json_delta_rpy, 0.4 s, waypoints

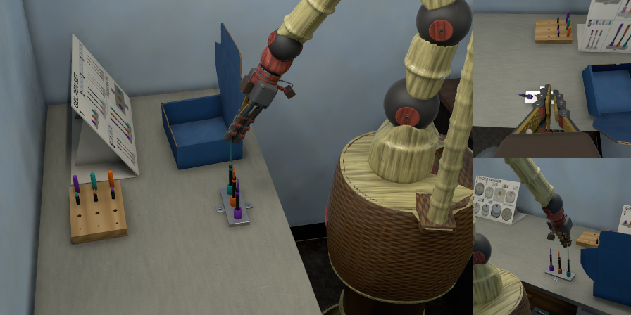R 459 -52 211, 45 15 -88, 32 -95 1, 3. Base. Camera 367 1310 1193, 5 -79 -61, -100 -6 0

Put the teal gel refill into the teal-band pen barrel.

{"arm": {"position": {"x": -0.3, "y": 0.5, "z": -25.4}, "grip": 0.00}}
